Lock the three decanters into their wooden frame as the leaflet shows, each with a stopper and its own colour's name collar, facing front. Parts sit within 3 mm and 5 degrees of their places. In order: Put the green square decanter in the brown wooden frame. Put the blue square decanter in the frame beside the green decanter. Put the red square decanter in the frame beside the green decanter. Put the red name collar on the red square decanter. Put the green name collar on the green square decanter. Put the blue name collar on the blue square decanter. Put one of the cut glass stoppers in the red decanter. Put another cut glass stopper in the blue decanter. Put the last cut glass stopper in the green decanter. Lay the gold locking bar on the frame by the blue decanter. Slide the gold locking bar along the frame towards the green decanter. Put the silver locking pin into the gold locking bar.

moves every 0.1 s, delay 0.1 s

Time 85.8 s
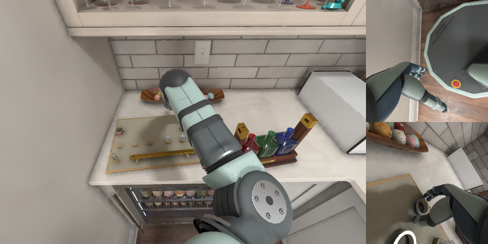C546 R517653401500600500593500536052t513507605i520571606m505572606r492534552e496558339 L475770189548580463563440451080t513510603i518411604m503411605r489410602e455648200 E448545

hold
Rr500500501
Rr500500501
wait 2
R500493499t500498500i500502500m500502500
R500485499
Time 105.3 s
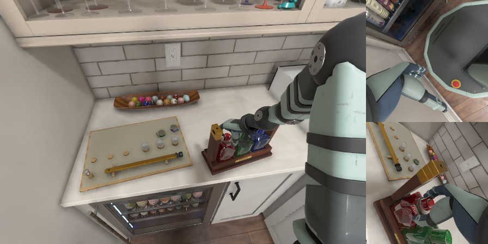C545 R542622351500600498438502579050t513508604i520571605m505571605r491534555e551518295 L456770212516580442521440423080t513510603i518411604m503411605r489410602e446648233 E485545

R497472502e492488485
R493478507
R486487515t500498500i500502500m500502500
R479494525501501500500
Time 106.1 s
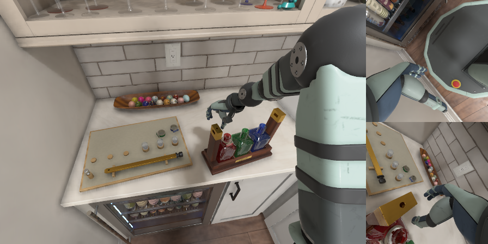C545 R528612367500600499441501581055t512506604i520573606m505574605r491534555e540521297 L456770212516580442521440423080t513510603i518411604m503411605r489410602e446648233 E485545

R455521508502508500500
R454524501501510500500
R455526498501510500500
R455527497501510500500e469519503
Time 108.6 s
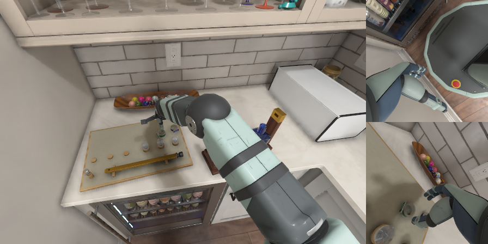C545 R473638386500600499470501595055t512506604i520573606m505574605r491534555e513555309 L456770212516580442521440423080t513510603i518411604m503411605r489410602e446648233 E485545

R501512499
R501521499501500500500
R501526500
R500524500501499501500
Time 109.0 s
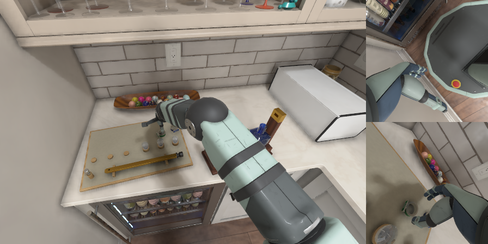C545 R473645386500600499470501595055t512506604i520573606m505574605r491534555e512561310 L456770212516580442521440423080t513510603i518411604m503411605r489410602e446648233 E485545

R501519499
R501514499500500500500
R501510498
R501505498
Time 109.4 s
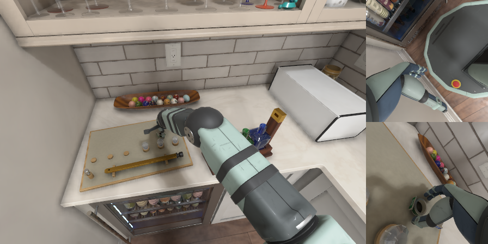C545 R472653386500600500470500595055t512506604i520573606m505574605r491534555e512566311 L456770212516580442521440423080t513510603i518411604m503411605r489410602e446648233 E485545

hold
hold
Rt500502500i500499500m500498500
Rt500506500i500496500m500495500
hold
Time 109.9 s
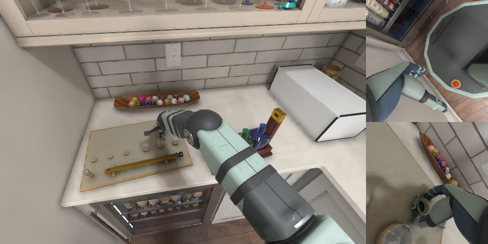C545 R473654386500600500470500595054t513506604i520573606m505573605r491534555e512567311 L456770212516580442521440423080t513510603i518411604m503411605r489410602e446648233 E485545

Rt500505500i500496500m500495500
Rt500504500i500495500m500495500
Rt500504500i500495500m500495500
Rt500504500i500495500m500495500
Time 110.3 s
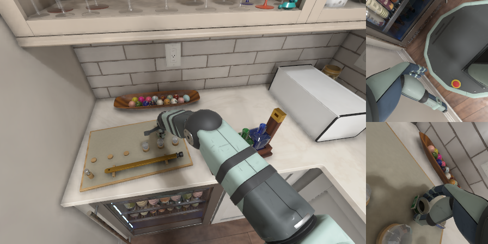C545 R473654386500600500470500595041t513513604i520567606m505566605r491534555e512567311 L456770212516580442521440423080t513510603i518411604m503411605r489410602e446648233 E485545

Rt500504500i500495500m500495500
Rt500504500i500494500m500495500
Rt500499500i500497500m500495500
Rt500503500m500499500
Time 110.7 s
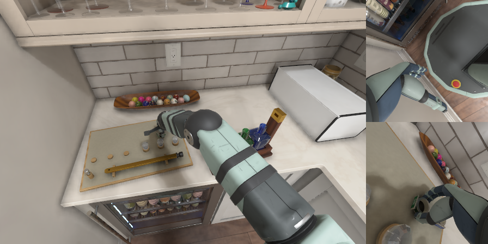C545 R473654386500600500470500595034t513515605i520562606m505561605r491534555e512567311 L456770212516580442521440423080t513510603i518411604m503411605r489410602e446648233 E485545

Rt501511498i499496499m500498499r500500498
Rt501517496i499494498m500496498
Rt501515497i499493498m500495498r500500497
Rt501515497i499491498m500492498
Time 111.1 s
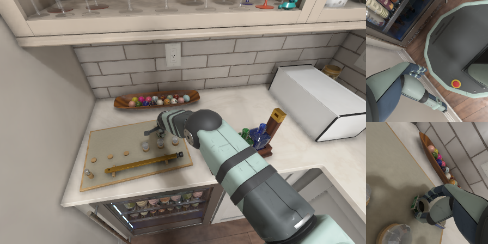C545 R473654386500600500470500595031t513517604i520562605m505561605r491534553e512567311 L456770212516580442521440423080t513510603i518411604m503411605r489410602e446648233 E485545

Rr500500498
Rr500500498
Rr500500498
hold
Rr500501498
R501494499
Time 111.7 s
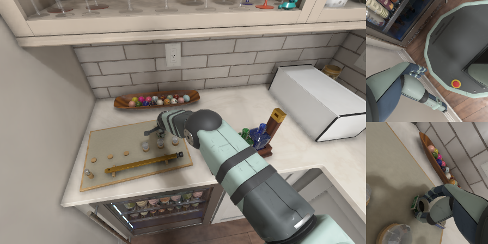C545 R473654386500600500470500595031t512517604i520562605m505560605r492534550e512567311 L456770212516580442521440423080t513510603i518411604m503411605r489410602e446648233 E485545

R501487499
R505481498500498500500r500501498
R510477497500495500500
R518475496500491500500
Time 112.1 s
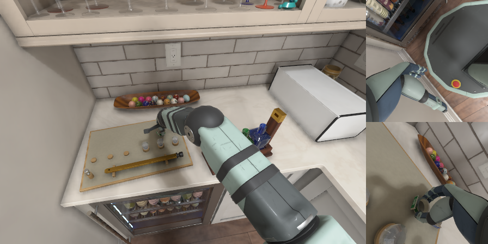C545 R474648386500600500468500595031t512517604i520562605m505560605r491535547e514559311 L456770212516580442521440423080t513510603i518411604m503411605r489410602e446648233 E485545

R526475494500488500500
R534473492500485500500
R538471491500482500500
R541471490500481500500
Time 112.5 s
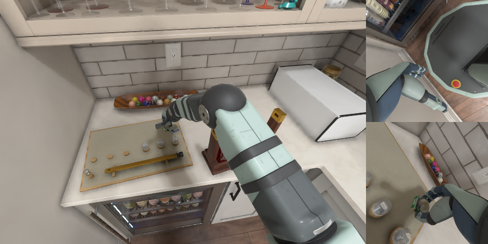C545 R486637383500600500450500587031t512517604i520562605m505560605r491536547e525545310 L456770212516580442521440423080t513510603i518411604m503411605r489410602e446648233 E485545

R542473488500482500500t502517496i499490498m500492497r500501500
R543475487500482500500
R545478487499481500500
R546480487499481500500
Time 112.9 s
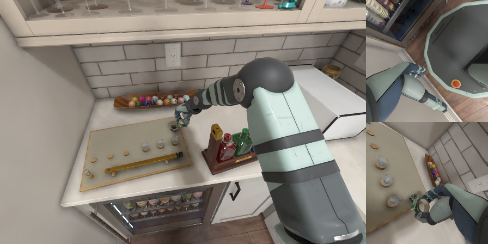C545 R504626379500600501428499569031t513517604i520561605m505560605r491536547e540535309 L456770212516580442521440423080t513510603i518411604m503411605r489410602e446648233 E485545

R547481486500482500500
R547481485500482500500
R546481484499481500500
R546481484499481500500
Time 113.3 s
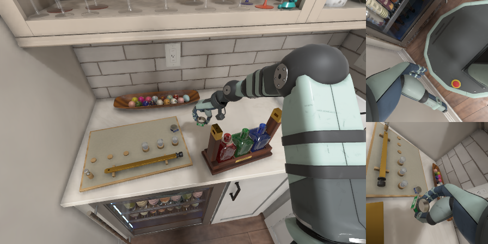C545 R524618373499600500412499547031t513517604i520561605m505560605r491537547e555531307 L456770212516580442521440423080t513510603i518411604m503411605r489410602e446648233 E485545

R546482483500482500500
R544482482500482500500
R543482482500482500500
R539484483500483500500
